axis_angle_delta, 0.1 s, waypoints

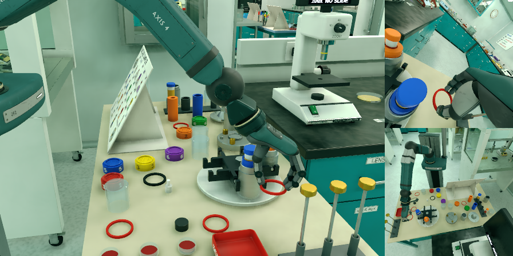R 731 -105 97, 1 -1 -100, 99 -17 1, 39, tips 15 19 124, 21 72 125, 4 75 125. Base. Camera 554 -738 485, 0 92 -39, 100 0 0

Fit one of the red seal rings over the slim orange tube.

position: 0.1 1.6 2.8; rotation: 0.13 0.01 -0.99 2.7; gripper: 2.5; thumb: 0.0 0.6 -0.1; index: 0.0 -0.3 -0.1; middle: 0.0 -0.3 -0.1
base: 0.0 0.0 0.0
